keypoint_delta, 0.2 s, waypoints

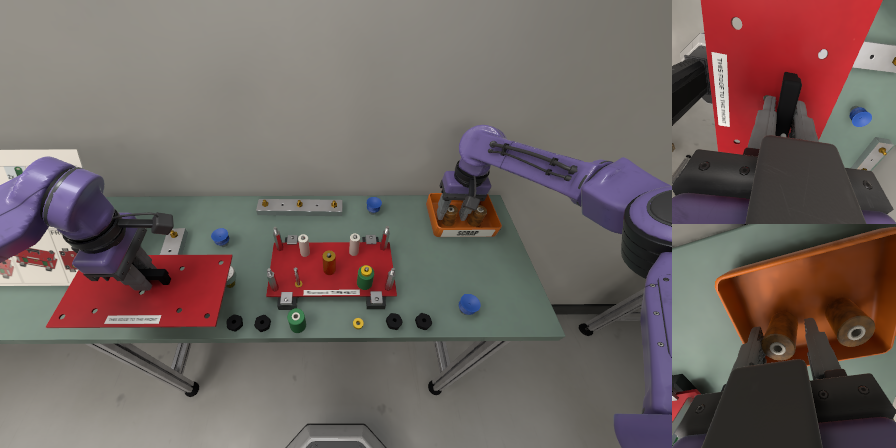R 294 597 507, -1 100 0, 100 1 -4, 46. L -339 486 265, 0 100 0, -1 0 100, 20. Base. Head 0 52. Camera 637, 0 78 62, 100 0 0

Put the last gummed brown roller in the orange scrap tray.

R501490500500499500500499500 L501498500499500480499500519 E499500
